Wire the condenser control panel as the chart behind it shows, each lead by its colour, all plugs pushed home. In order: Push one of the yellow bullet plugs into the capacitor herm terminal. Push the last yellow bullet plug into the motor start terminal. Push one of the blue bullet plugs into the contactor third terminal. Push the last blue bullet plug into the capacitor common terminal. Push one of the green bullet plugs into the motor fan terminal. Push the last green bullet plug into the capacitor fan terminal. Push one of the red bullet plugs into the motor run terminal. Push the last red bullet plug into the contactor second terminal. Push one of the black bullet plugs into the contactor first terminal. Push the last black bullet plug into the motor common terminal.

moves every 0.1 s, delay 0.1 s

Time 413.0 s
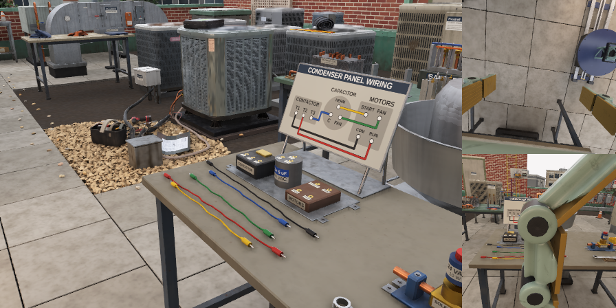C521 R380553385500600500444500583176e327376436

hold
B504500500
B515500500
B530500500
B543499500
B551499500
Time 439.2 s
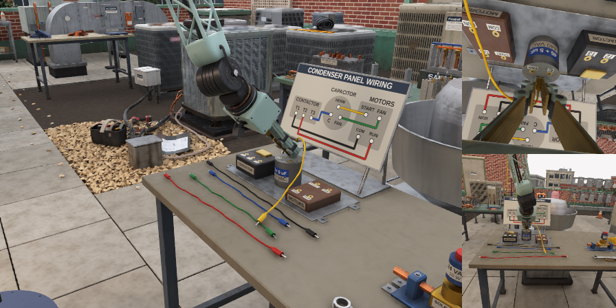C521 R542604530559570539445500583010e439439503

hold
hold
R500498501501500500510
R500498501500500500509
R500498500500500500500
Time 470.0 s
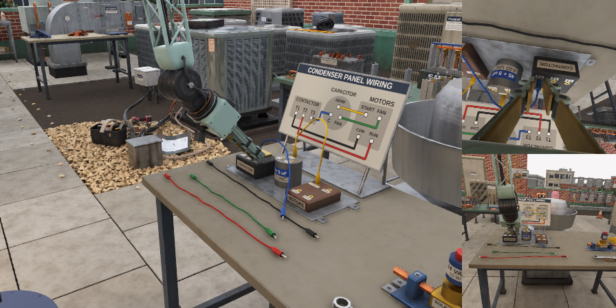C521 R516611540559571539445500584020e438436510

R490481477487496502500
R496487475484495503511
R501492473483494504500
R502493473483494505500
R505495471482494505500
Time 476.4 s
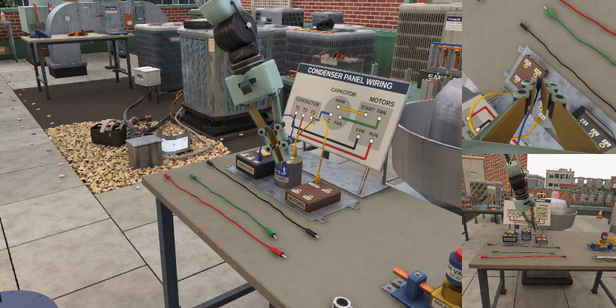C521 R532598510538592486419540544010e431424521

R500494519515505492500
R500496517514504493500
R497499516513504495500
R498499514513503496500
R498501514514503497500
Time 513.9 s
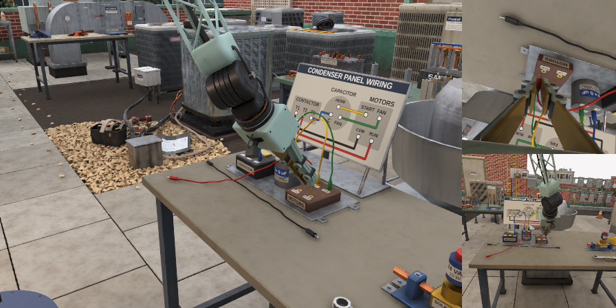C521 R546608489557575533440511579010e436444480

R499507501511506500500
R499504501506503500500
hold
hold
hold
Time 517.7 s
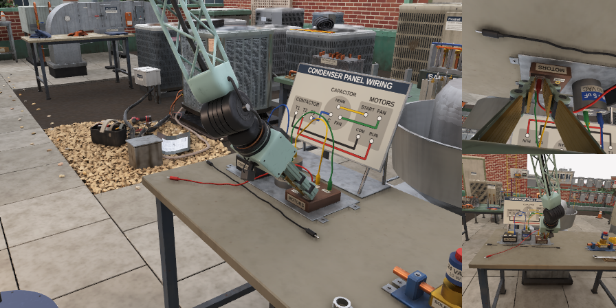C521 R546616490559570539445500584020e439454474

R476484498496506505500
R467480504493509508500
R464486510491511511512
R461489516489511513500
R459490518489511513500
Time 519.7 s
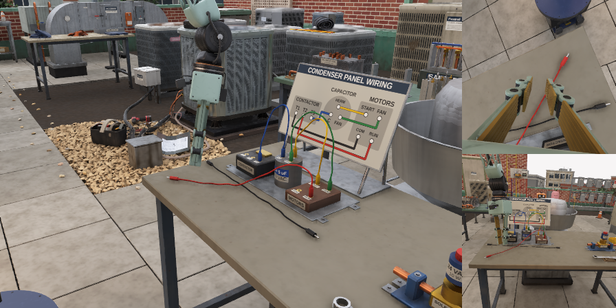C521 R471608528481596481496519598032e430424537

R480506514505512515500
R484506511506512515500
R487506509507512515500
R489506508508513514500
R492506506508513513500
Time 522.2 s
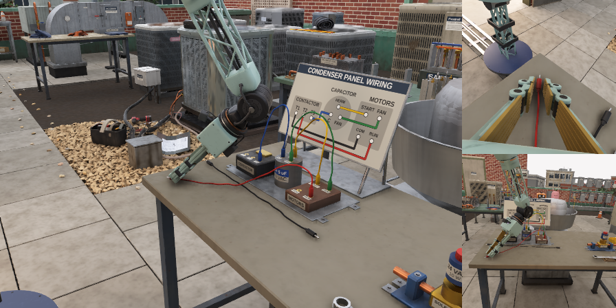C521 R458626537434571525535500594017e450466517

hold
hold
hold
hold
R502492501498498495500
R504483502496495491500
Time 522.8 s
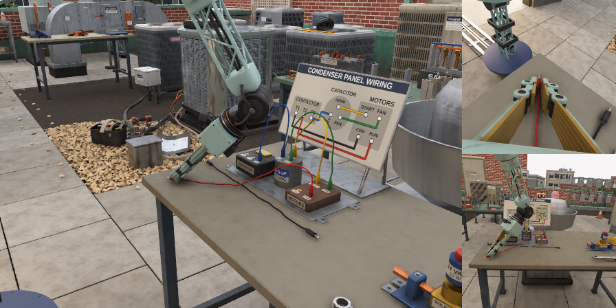C521 R458626537433570525535500594010e450467517

R506479504495492487500
R509482504494490486500
R511483504494489486500
R513484505495489485500
R514486505495489485500
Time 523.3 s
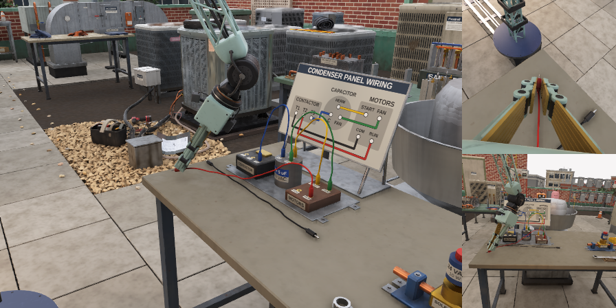C521 R462617539448585511522501598010e442445527

R515486505496489485500
R517487505497489485500
R518487505498489484500
R519488505498489484500
R520489505499489484500
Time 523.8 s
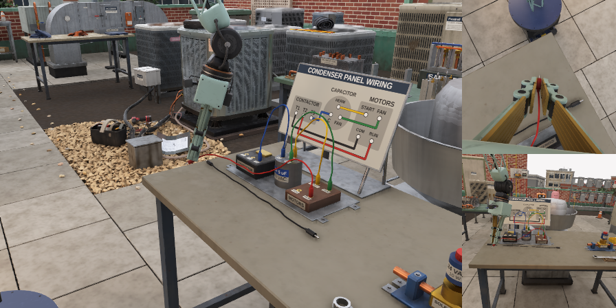C521 R471610541473596497502504600010e432427537

R522490505499490484500
R523490505500490484500
R524490506501490484500
R525491505502490485500
R526492504503489485500
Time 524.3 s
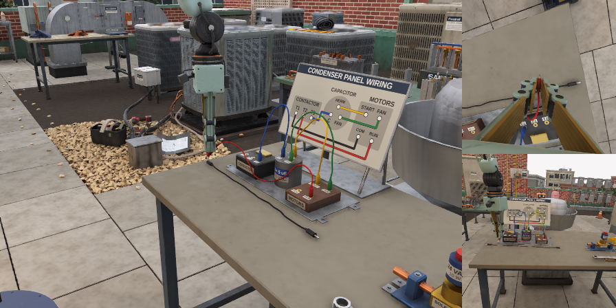C521 R483604544503600494483507598010e424416541

R526493504504489484500
R526495504505490484500
R526496504505490484500
R526498503506490485500
R524500502508491485500
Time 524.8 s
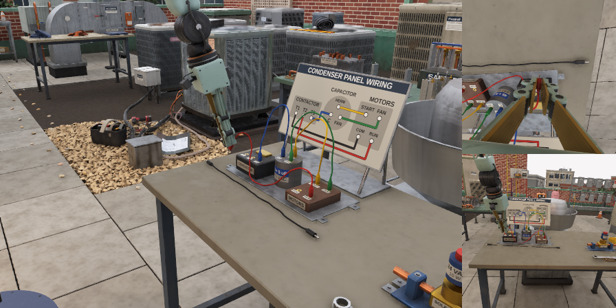C521 R497600547531595504466508594010e422413537

R522502502509491485500
R519504502510491485500
R516507501511491486500
R513509499512491487500
R508510498512492490500
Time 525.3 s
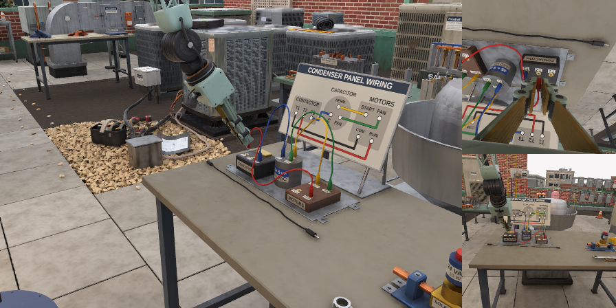C521 R509601549552582523452505588010e428420527

R504509497510494492500
R501506498506497495500
R500503498
hold
hold
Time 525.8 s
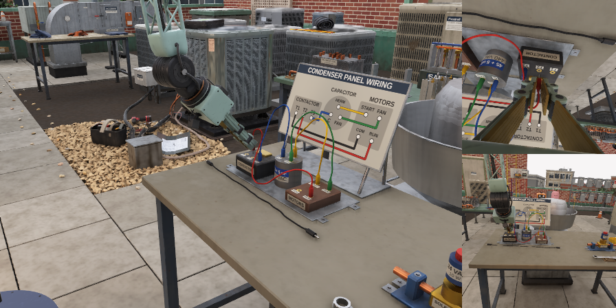C521 R511604548559571539445500583010e434429516

hold
hold
R500504499
R500508499501500499500
R500508499
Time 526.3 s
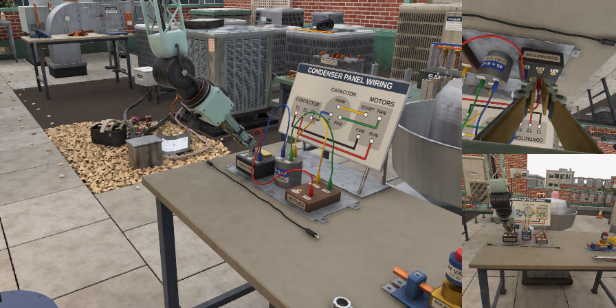C521 R511606548559571538445500583010e435430516

R500505500
R500505500
R500506500
hold
hold
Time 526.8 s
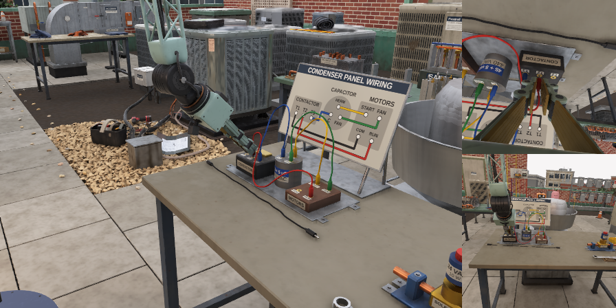C521 R511608548560570539445500583010e436433515

R500502500
hold
R500503500
R500508500
R500513500
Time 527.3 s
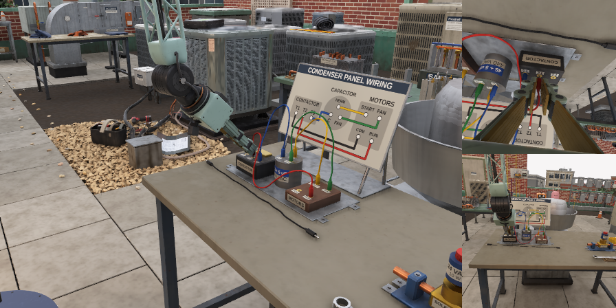C521 R511609548560570539445500583010e437434515

R500515500
R499518500
R500515501
hold
hold
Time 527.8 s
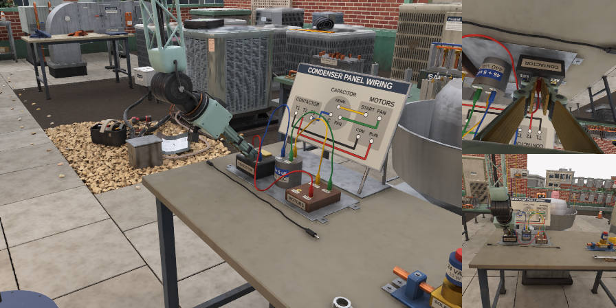C521 R511612547561569540445500584011e439438515

hold
R500504501
R500499501
R500498501
hold
hold
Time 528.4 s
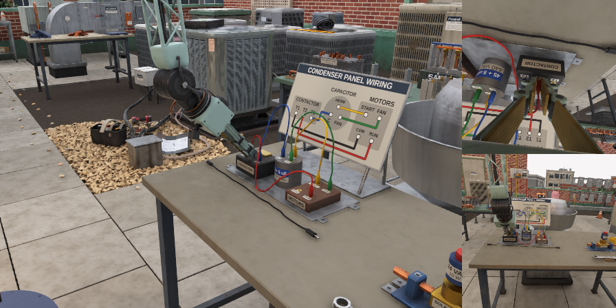C521 R511612547558571539445500583010e438436516

R499499500501500499510
R500499500501499500509
hold
R500500500
hold
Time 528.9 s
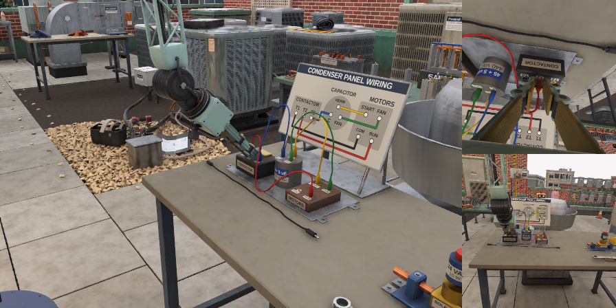C521 R511612548559570539445500583020e438436515

hold
hold
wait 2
R491491497498504503500
R482483495496507507500
R478481498494510510500
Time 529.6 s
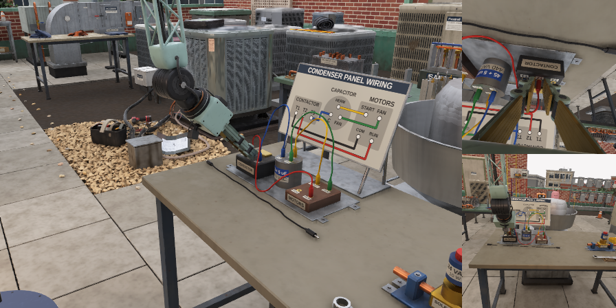C521 R510611547559571538446500584020e437434516

R481488501493512513512
R482491506494513514500
R482492507494514514500
R483496508494515514500
R484498510496515514500
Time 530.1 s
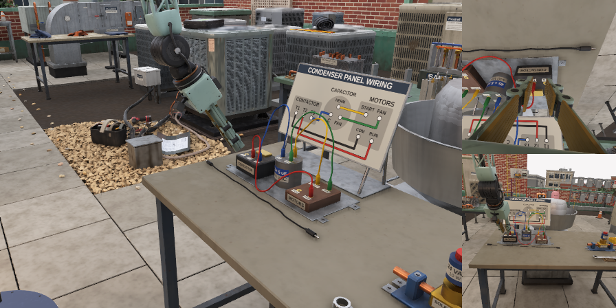C521 R499603548549585519466498594032e426418529

R486499511497515514500
R487500510498515514500
R488501511499515514500
R489502511500515513500
R490503511502514513500
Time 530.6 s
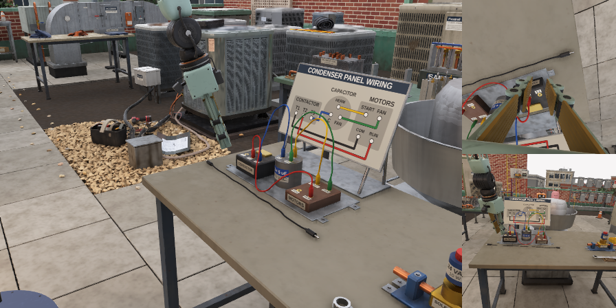C521 R491603554529596505494497600032e422414542

R491504511503514513500
R492504510504514512500
R492505509504514512500
R493505508505514512500
R495505508506514513500
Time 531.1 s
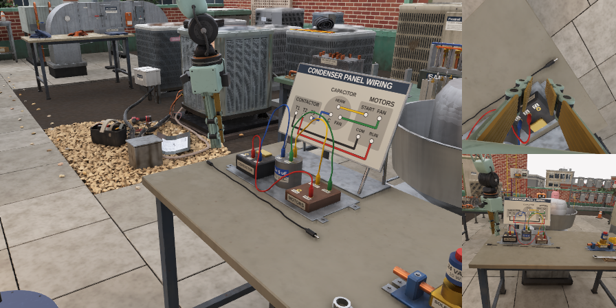C521 R486605559508600505523493597032e424417545

R495506507507514513500
R496506506507513512500
R497505505507513512500
R497506504508513512500
R498507504509513512500
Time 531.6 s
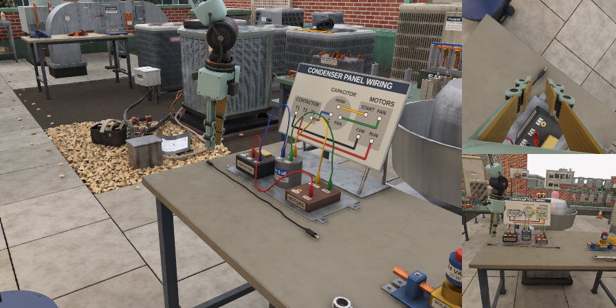C521 R484608563488598516549492587032e431426540

R498506503509513512500
R499506502510513512500
R498507501510513512500
R499507500510512512500
R499506500511512512500
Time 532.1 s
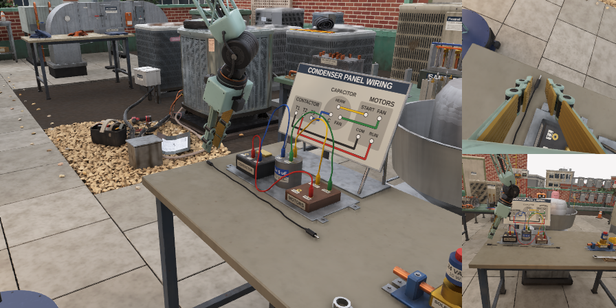C521 R483611565472590535570494571032e439438531

R500506499511512512500
R501507498511512511500
R501506498510510510500
R500504498508507508500
R500503499505504504500
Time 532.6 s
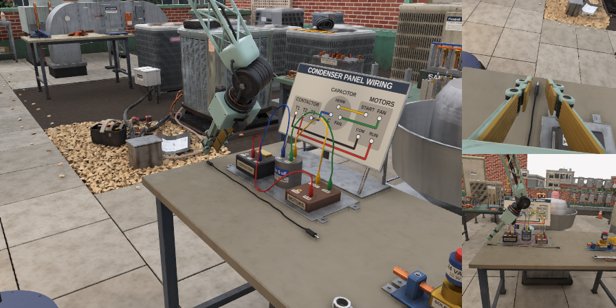C521 R483614565464575556584500554032e446453519

hold
hold
hold
R500513500500500500494
R500524500
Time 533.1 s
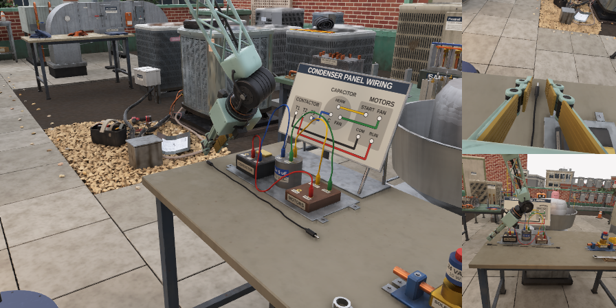C521 R483615565464571561586500551032e447457516

R500526500
R500519500500500499500
R500512500
R499507500
hold
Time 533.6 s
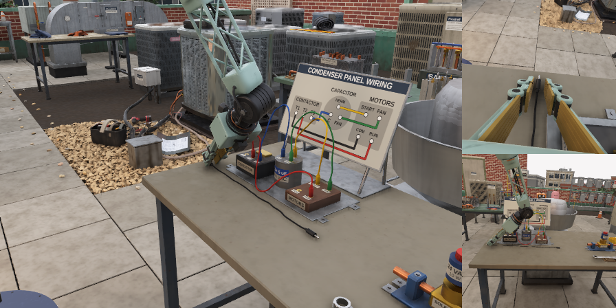C521 R483625565463571561586500552026e450466516

R499502500500500500490
R499502500500500500490
R499502500499500500490
R500502500499500500483
hold
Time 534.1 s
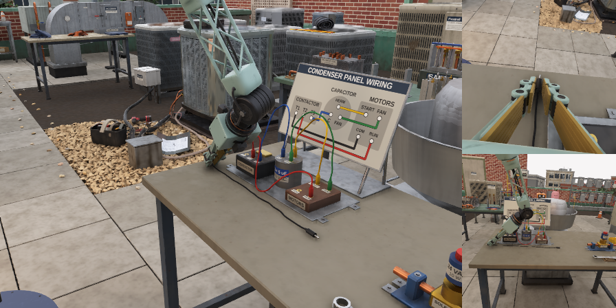C521 R482626565464571561586500551016e450466515

hold
hold
hold
R500493500497497496500
R501485501494493492500
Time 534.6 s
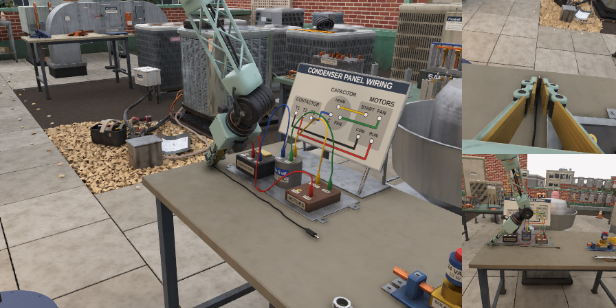C521 R483626565464571561586500551010e450466516

R502481501491491490500
R503483501489489488500
R504485501489488488500
R504486500490488488500
R505488500490488488500
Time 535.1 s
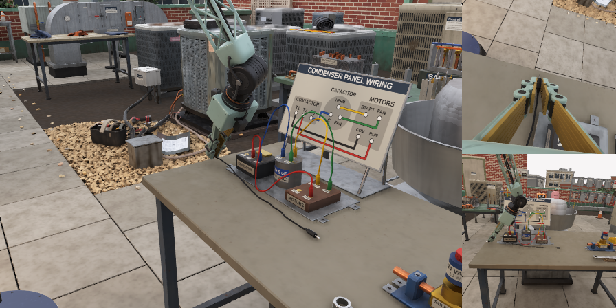C521 R484618565470584545576493565010e444448525

R505487500490488487500
R505488500490488487500
R506489499491488487500
R506490498492487488500
R506489498492487488500
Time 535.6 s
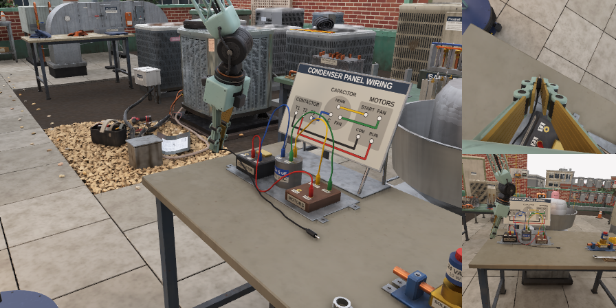C521 R487612565484595525557488581010e435433536

R507490498492487487500
R508490498492487487500
R508491498493487487500
R508491497493487488500
R509492496494487488500
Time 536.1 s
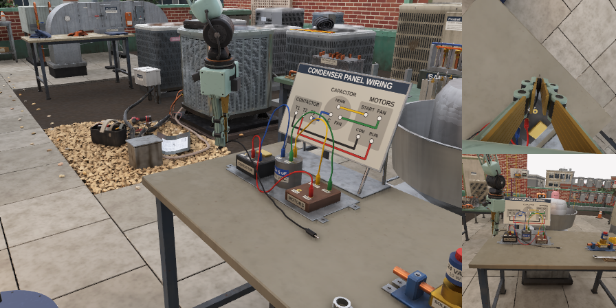C521 R491606563502599511532489594010e427422543

R510492497495487487500
R509494496496486487500
R509494495496486487500
R510494495496487488500
R510495495497487488500
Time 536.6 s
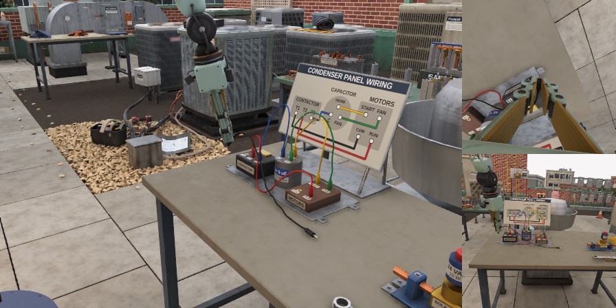C521 R496602561524597506505493600010e423415546

R511497495498486488500
R511498493499486488500
R510499494500486488500
R510500495502486487500
R509502495503486487500
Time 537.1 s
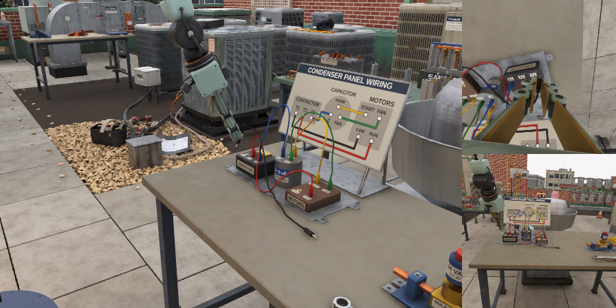C521 R502601558542590511477499597010e423415542

R508503495504486488500
R507505495505486488500
R505508495506486488500
R504509496507488489500
R502508497507490492500
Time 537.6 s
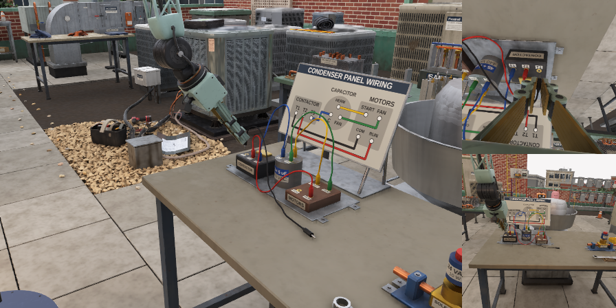C521 R506603556556577529453501588010e430422530

hold
R500502498502498499500
hold
hold
hold
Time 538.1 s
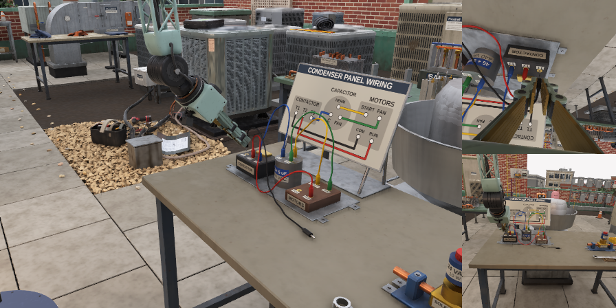C521 R506605555559571539445500583010e434429522

R500504499500500499500
R500507499
R500507500
R500505500
R500506500
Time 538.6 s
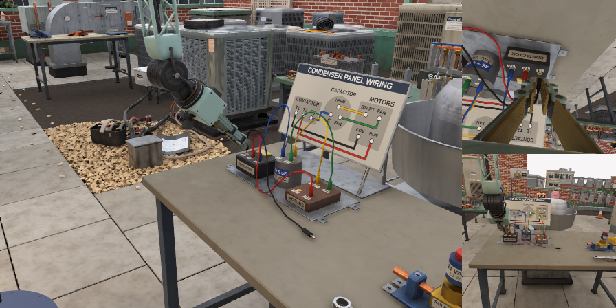C521 R506607555559570539445500583010e435431522

R500506500
hold
hold
R500502500
R500505500
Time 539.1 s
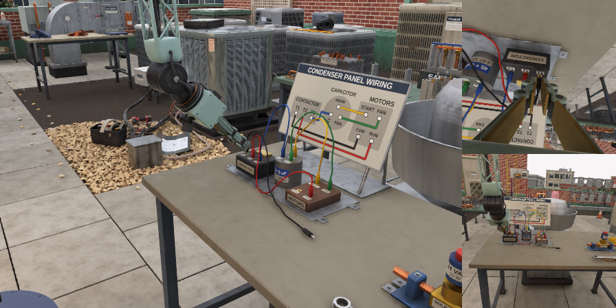C521 R506608555560570539445500583010e436433522

R500511500
R500515500
R499517500
R499518500
hold
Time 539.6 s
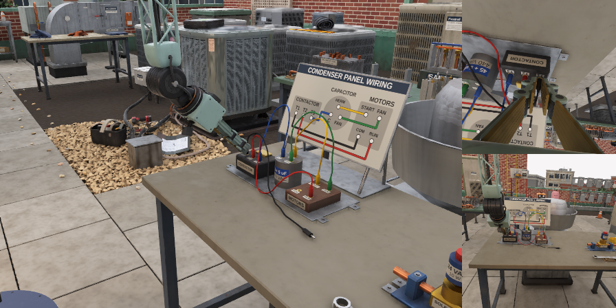C521 R506611555560569540445500583011e438436521

hold
R500510501
hold
R500507501
R500501501
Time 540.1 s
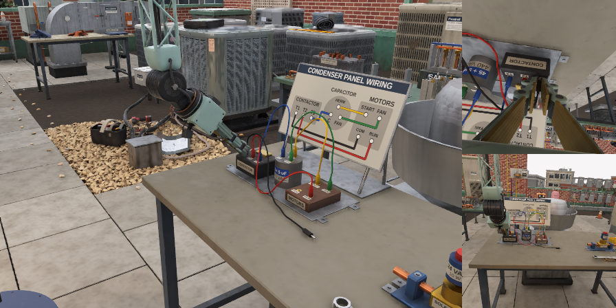C521 R506612555561569540445500583010e439437521

R500499501
R500498501
hold
R500499500501500499500
hold
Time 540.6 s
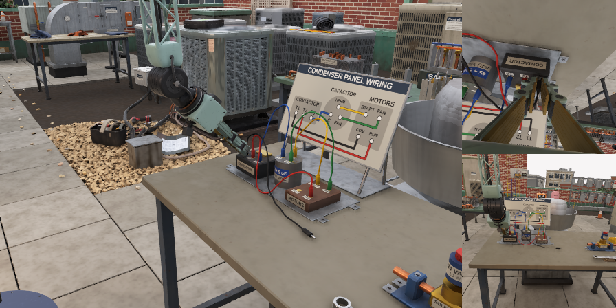C521 R506612555559571539445500584010e438435522

hold
R500498501500500500510
R500498501500500500509
hold
hold
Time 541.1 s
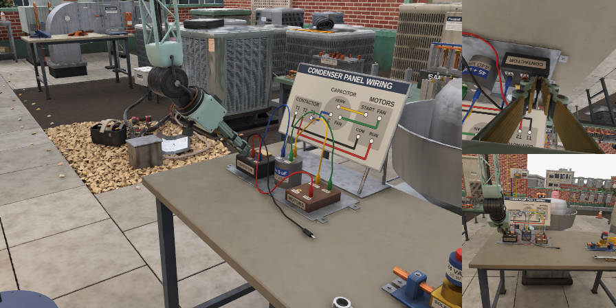C521 R506611555559571539445500583019e438435522

hold
hold
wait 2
R496492488497498500500
R492484476493495501500
R495482466489492502500
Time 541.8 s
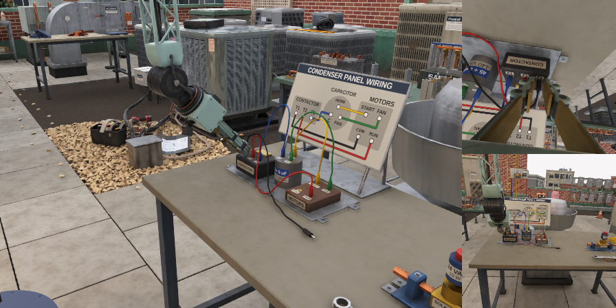C521 R506610553559571538444502583020e437434521

R503488462485490502512
R509492459484489502500
R511494459483489502500
R514496458483490502500
R515498459483490501500
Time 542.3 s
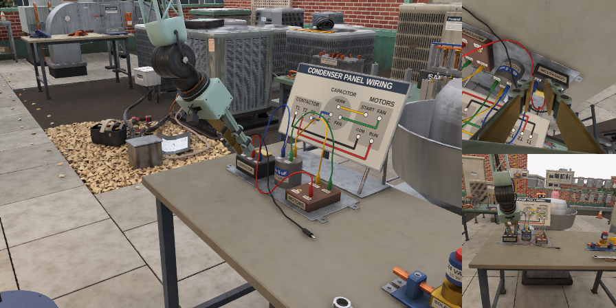C521 R507604533551581530430519568031e430422510

R516499459483491501500
R517500460482491501500
R519501461482491501500
R519501461482491502500
R520501462482491502500
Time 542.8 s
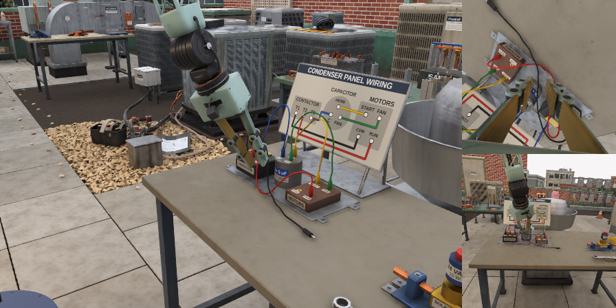C521 R515604511545588514418535545032e429422505

R521502463482491502500
R522503463481492502500
R523502464481492503500
R523500466482492503500
R523501468482492503500
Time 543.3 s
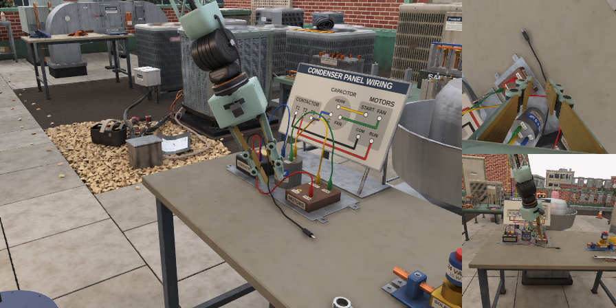C521 R524606491540592493410540517032e432427504

R522503470482492504500
R520504473482492504500
R517505475482492503500
R516505478481492503500
R515506481481492504500
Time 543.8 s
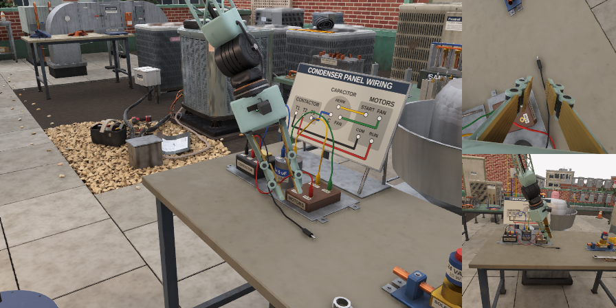C521 R533609475535589472406533490032e437436505

R513507484482492505500
R511507486482491505500
R509507489482491505500
R507507494482491505500
R506507496483492505500
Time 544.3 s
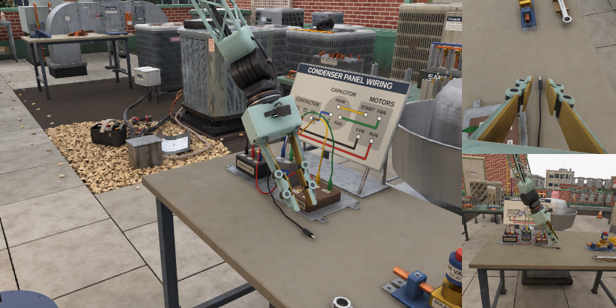C521 R539612466533581451408516465032e443447511

R503506498485493504500
R502505501488495503500
R501503502493497501500
R500502501497499500500
hold
